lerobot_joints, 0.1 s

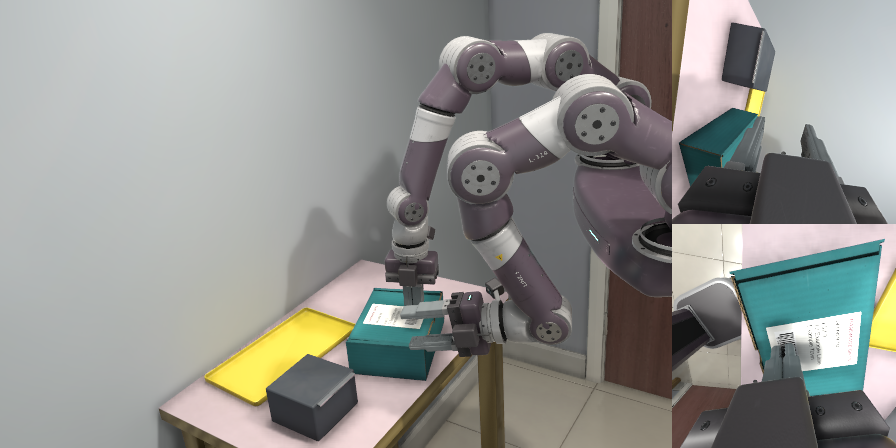R joints -20 51 20 87 0 21 -58, 458 -45 91, 1 0 -100, 98 -20 1, 5. L joints -3 55 47 107 -10 -108 85, 455 130 162, 96 -22 -17, 17 -4 99, 50. Torso joints 808. Base. Camera 410 1091 777, 15 -91 -39, -99 -11 -12
{"right_j1.pos": -20.0, "right_j2.pos": 50.7, "right_j3.pos": 19.8, "right_j4.pos": 87.3, "right_j5.pos": -0.4, "right_j6.pos": 21.5, "right_j7.pos": -58.1, "right_grip.pos": 6, "left_j1.pos": -3.2, "left_j2.pos": 55.0, "left_j3.pos": 46.8, "left_j4.pos": 106.6, "left_j5.pos": -10.2, "left_j6.pos": -108.3, "left_j7.pos": 85.2, "left_grip.pos": 53, "t1.pos": 807.6, "forward.pos": 0.0, "left.pos": 0.0, "turn_left.pos": 0.0}

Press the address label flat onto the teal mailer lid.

{"right_j1.pos": -19.9, "right_j2.pos": 52.0, "right_j3.pos": 20.0, "right_j4.pos": 86.4, "right_j5.pos": -0.2, "right_j6.pos": 20.9, "right_j7.pos": -58.4, "right_grip.pos": 8, "left_j1.pos": -3.2, "left_j2.pos": 55.0, "left_j3.pos": 46.8, "left_j4.pos": 106.5, "left_j5.pos": -10.1, "left_j6.pos": -108.1, "left_j7.pos": 85.2, "left_grip.pos": 53, "t1.pos": 807.6, "forward.pos": 0.2, "left.pos": 0.1, "turn_left.pos": 0.0}
